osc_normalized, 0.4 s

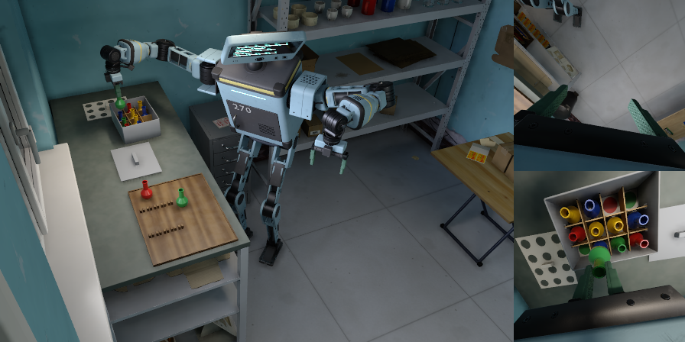R 245 -670 202, 0 1 -100, 59 80 0, 22. L 378 456 262, 0 0 -100, 0 100 0, 110. Base. Camera 1763 779 1376, -70 -32 -64, -43 90 3

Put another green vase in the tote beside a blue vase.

[-0.161, -0.270, -0.022, -0.005, -0.007, 0.001, 1.00, 0.000, 0.000, 0.000, 0.000, 0.000, 0.000, -1.00, 0.000, 0.000, 0.000]
